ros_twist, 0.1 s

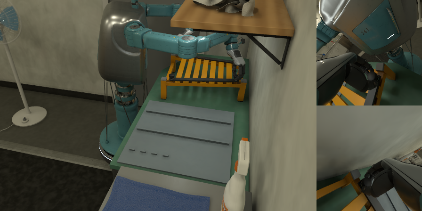R 605 -398 152, 0 -1 -100, 16 -99 1, 23, tips 13 27 124, 24 65 125, 6 64 125. L 363 -40 153, 0 -1 -100, 89 45 -1, 23, tips 16 -26 124, 24 -65 126, 6 -64 126. Base. Camera 70 -1638 852, 8 82 -57, 99 -10 -1

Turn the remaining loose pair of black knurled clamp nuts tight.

right_twist: {linear: {x: 0.000, y: 0.000, z: 0.000}, angular: {x: 0.01, y: 0.02, z: 2.00}}
right_gripper: {position: 0.025}
right_thumb: {thumb_x: -0.002, thumb_y: -0.021, thumb_z: 0.004}
right_index: {index_x: -0.001, index_y: 0.019, index_z: 0.001}
right_middle: {middle_x: -0.001, middle_y: 0.019, middle_z: 0.004}
left_twist: {linear: {x: 0.000, y: 0.000, z: 0.000}, angular: {x: 0.01, y: 0.00, z: 1.98}}
left_gripper: {position: 0.026}
left_thumb: {thumb_x: 0.003, thumb_y: 0.012, thumb_z: 0.001}
left_index: {index_x: -0.002, index_y: -0.021, index_z: 0.003}
left_middle: {middle_x: 0.001, middle_y: -0.018, middle_z: 0.004}
cmd_vel: {linear: {x: 0.000, y: 0.000}, angular: {z: 0.00}}
